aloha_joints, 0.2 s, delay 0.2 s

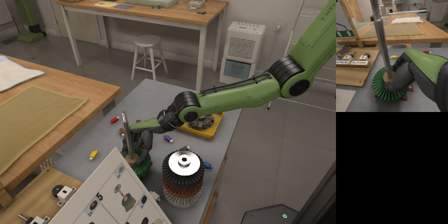R joints 13 7 70 -32 61, 621 -207 65, 44 43 -79, 69 -72 -1, 21, tips 15 22 124, 15 70 125, 6 45 63, -10 43 56. Torso joints 852. Camera 604 251 594, -15 -76 -63, -98 21 -1
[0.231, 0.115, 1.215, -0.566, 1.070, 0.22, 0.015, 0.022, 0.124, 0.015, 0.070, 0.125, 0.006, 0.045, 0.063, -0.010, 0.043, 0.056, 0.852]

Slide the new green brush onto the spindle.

[0.232, 0.115, 1.214, -0.569, 1.070, 0.23, 0.015, 0.019, 0.124, 0.015, 0.071, 0.125, 0.006, 0.045, 0.063, -0.010, 0.043, 0.056, 0.852]
